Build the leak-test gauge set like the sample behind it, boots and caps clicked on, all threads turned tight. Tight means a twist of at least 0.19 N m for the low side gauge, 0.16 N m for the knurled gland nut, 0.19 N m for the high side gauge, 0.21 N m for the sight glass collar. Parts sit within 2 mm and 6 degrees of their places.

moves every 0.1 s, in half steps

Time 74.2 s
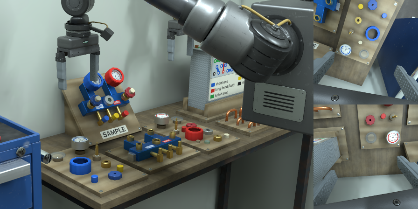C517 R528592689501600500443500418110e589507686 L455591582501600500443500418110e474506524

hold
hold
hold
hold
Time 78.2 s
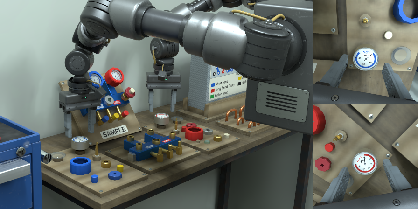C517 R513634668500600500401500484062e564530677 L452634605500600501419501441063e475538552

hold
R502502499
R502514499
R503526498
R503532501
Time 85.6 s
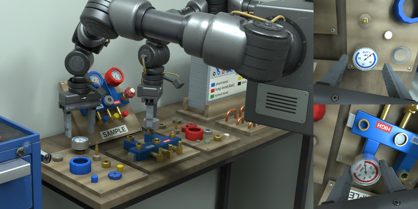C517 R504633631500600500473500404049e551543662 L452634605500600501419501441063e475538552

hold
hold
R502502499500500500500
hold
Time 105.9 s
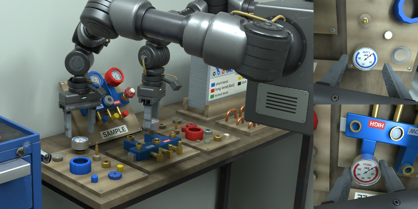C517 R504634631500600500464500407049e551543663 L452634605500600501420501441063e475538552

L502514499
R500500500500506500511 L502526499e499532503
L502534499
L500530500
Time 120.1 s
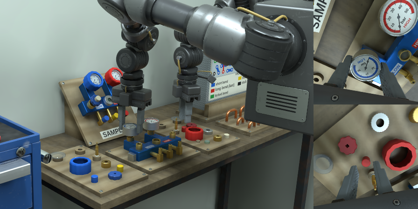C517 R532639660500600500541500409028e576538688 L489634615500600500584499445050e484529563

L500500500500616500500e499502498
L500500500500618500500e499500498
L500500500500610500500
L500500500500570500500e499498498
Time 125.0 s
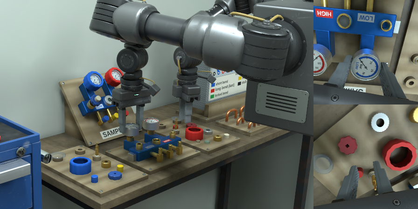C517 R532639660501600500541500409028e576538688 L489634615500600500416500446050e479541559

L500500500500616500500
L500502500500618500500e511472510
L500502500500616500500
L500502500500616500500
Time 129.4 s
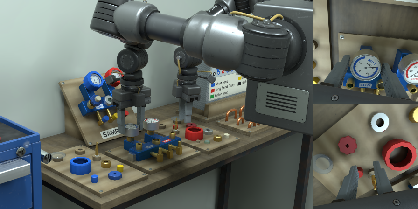C517 R532639660500600500541500409028e576538688 L489634615500600500571500570057e479541560

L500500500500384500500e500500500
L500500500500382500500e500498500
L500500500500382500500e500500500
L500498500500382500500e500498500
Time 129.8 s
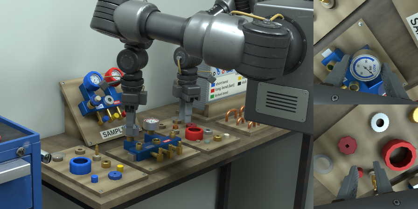C517 R532639660501600500541500409028e575538688 L489634615500600500496500600057e479541560

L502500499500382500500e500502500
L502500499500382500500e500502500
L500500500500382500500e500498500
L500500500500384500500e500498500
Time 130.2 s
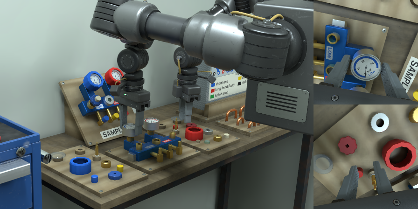C517 R532639660500600500541500409028e576538688 L489634615500600500423500564057e479541560

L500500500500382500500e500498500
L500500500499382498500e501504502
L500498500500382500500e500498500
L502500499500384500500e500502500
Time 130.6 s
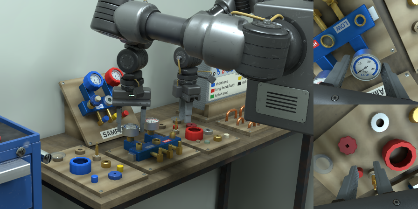C517 R532639660500600500541500409028e576538688 L489634615500600500401500485057e479541560

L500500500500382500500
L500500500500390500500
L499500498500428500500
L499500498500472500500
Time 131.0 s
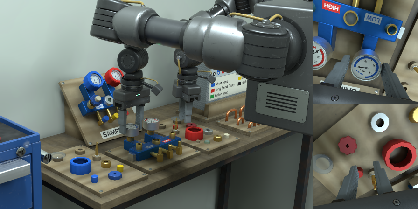C517 R532639660500600500541500409028e576538688 L489634615500600500435500424057e479545559

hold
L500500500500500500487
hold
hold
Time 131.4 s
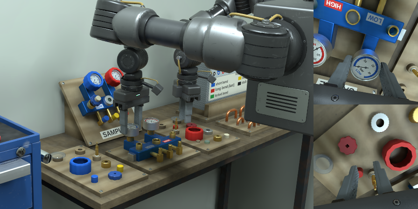C517 R532639660500600500541500409028e576538688 L489634615500600500437500422050e479545559

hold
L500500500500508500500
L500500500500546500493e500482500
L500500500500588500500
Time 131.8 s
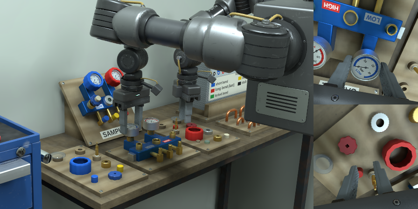C517 R532639660500600500541500409028e576538688 L489634615500600500428500431050e479544559

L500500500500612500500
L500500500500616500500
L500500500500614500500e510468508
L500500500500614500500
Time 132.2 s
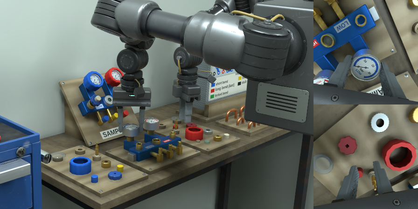C517 R532639660500600500541500409028e576538688 L489634615500600500400500504050e480538560

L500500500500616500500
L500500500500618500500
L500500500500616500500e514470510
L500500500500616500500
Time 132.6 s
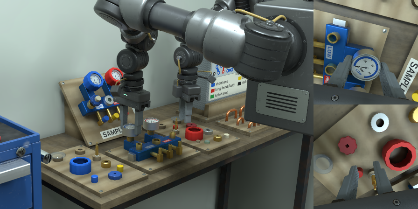C517 R532639660500600500541500409028e576538688 L489634615500600500435500576050e482533562

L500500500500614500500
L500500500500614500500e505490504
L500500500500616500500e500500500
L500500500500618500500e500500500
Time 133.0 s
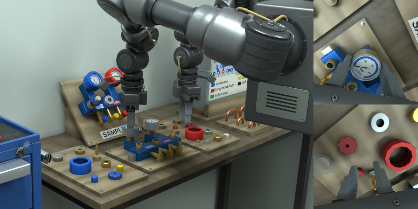C517 R532639660500600500541500409028e576538688 L489634615500600500510500599050e484530563

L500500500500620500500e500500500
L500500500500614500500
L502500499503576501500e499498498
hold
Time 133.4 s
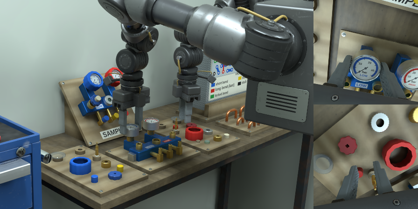C517 R532639660500600500541500409028e576538688 L489634615500600500572500570050e484529563

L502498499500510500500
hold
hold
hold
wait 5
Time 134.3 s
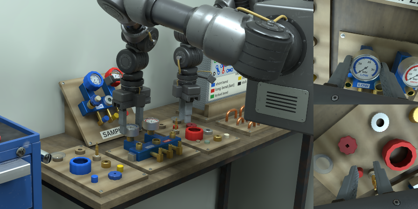C517 R532639660501600500541500409028e576538688 L489634615500600500574500568050e484530563

L502496499500504500511
hold
hold
L500500500
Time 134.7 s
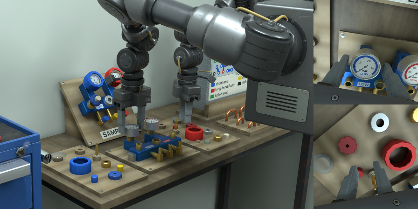C517 R532639660500600500541500409028e576538688 L489634615500600500575500566061e484529563

R500500500500498500500 L500500500
R497500499500488500500 L500490500
R496500500500478500500 L499476498500496500500
R494498502498464501500 L498460494500476500500
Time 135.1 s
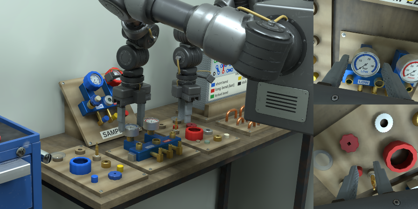C517 R532639660500600500550500414028e575537688 L489631615500600500573500568061e484528563

R492498503498454501500 L500454486500452500496
R488498503500450500500 L496466460500422500500
R486498504500450500500e488488489 L491486434500398500489
R483498504500450500500e487484487 L489506419500386500500
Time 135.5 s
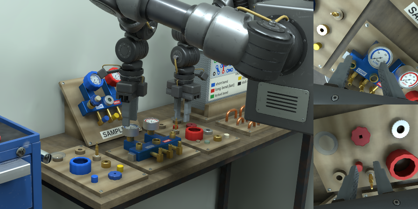C517 R529639661500600500578499437028e574536687 L488625605500600500522500598049e479525554

R485498502501450502503 L489518417499384498492
R486498504501450502500 L492526420499382498500e460532433
R487498506500450500500 L491530423500382500492e465532434
R489500505500448500500 L492534424500382500500e469538437
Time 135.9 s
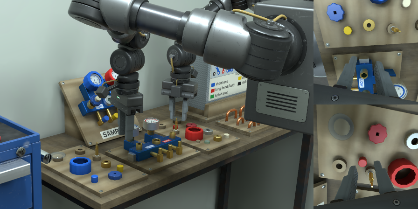C517 R526639662500600500595500469031e571533684 L486630589500600500442500582033e470532539

R490502504500450500500e494502494 L491536427499382498500e472540437
R491502501500458500500 L492534436499382498500e478538443
R497504502500470500500 L494532449500386500500e483536451
R498500501500484500500 L496524467500404500500e491526470
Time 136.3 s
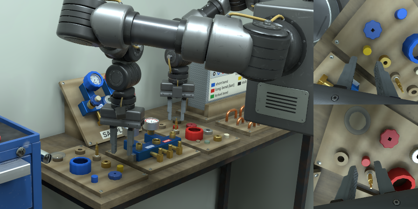C517 R525639663500600500600500495031e570533683 L484637577500600501401500514033e465540527

R501500502500494500500 L497518481500426500497e496518486
L499510491500458500500e498512494
Le500508496
hold
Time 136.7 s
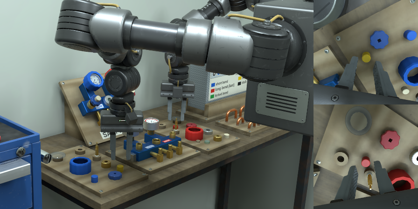C517 R525640663500600500600500496031e570534683 L484640575500600501401500488030e464543525

hold
hold
hold
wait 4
L500502500
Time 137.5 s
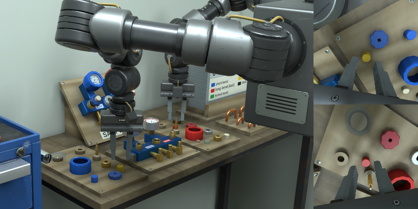C517 R525639663500600500600500496031e570534683 L484639575500600501401500488030e464542525

hold
hold
hold
R502514499
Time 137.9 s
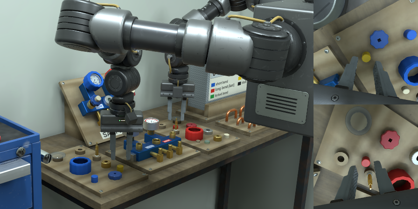C517 R525640663500600500600500496031e570534683 L484640575500600501401500488030e464543525

R499530498e495534503
R500538500e497548507
R500536500
R501526502
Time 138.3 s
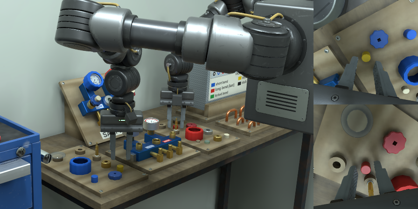C517 R525647663500600500600500496031e570541684 L484640575500600501401500488030e464542525

R500512500
R500502500
hold
R500500500500500500478
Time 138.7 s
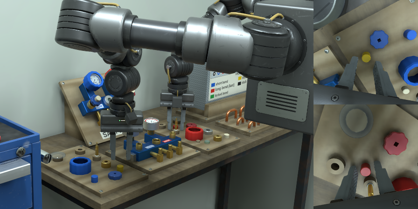C517 R525648663500600500600500496031e570542684 L484640575500600501401500488030e464542525

hold
hold
hold
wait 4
R500484500500504500500
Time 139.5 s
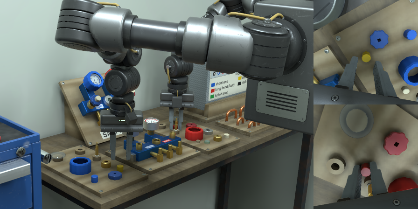C517 R525648663500600500600500496017e570542684 L484640575500600501401500488030e464542525

R501466497500512500500
R500442493500524500500
R502426485500536500500
R501414464500542500500
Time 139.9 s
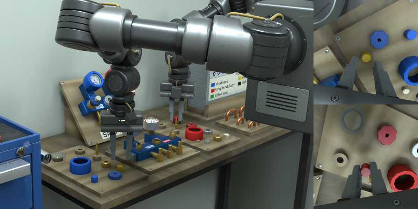C517 R525637661500600500598500481017e572536685 L484640575500600501401500488030e464542525

R501416438500542500500e493446481
R501436412500542500500
R501460395499542498500
R503490386499544498500 L500498500
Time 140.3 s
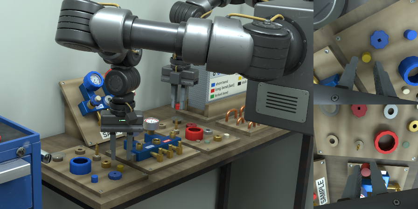C517 R525624645499600500588501452017e568528680 L484640575500600501401500488030e464542525

R502510385499544498500
R502526385500544500500
R501534390500542500500e440534436
R502538406500542500500e448532438
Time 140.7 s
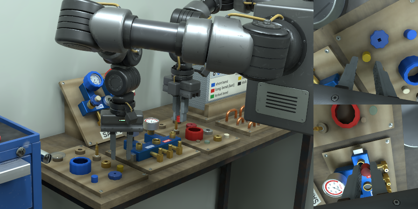C517 R525628621500600500569500428017e556533667 L484639575500600501401500488030e464542525

R502538425500542500500
R502532451498536501500
R501524471498528501500
R501512487
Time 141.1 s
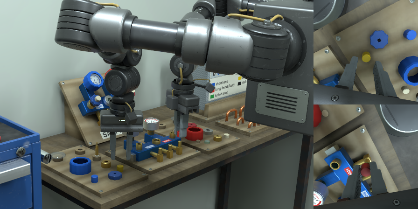C517 R526635610500600500548500412017e549540659 L484639575500600501401500488030e464542525

R501504494
R500500500500500500500
hold
hold
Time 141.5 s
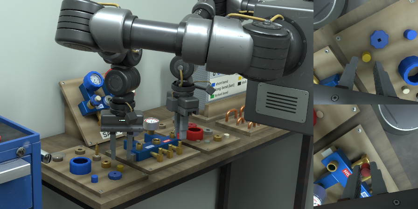C517 R526635609500600500547500412017e549541659 L484639575500600501401500488030e464542525

R500504500
R500510500
R500514500
R501516502
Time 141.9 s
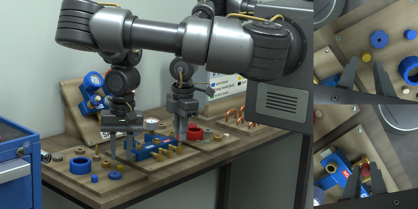C517 R526637609500600500547500412017e549542659 L484639575500600501401500488030e464542525

R501522502
R500528500
R500526500
R500522500
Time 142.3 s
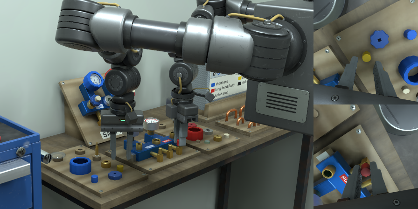C517 R526640609500600500547500412017e549545659 L484639575500600501401500488030e464542525

R500524500
R500526500
hold
hold
